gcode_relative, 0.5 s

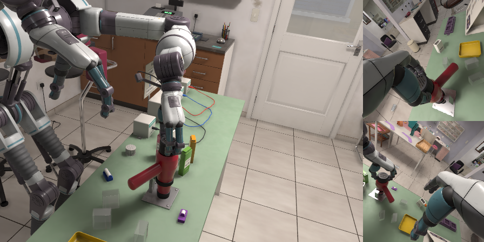R 557 -414 436, 0 0 -100, 100 0 0, 119, tips 21 -14 152, 30 130 154, 6 130 155. L 706 -188 224, -1 -1 -100, -63 78 0, 49, tips 22 -23 153, 30 -92 155, 6 -94 154. Camera 938 -929 740, -22 85 -48, 94 31 11

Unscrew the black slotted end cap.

T1 G91 G1 X-0.2 Y-0.2 Z0.0
T2 G91 G1 X3.7 Y-1.7 Z-0.1 A0.3 B0.2 C47.1 S34.5
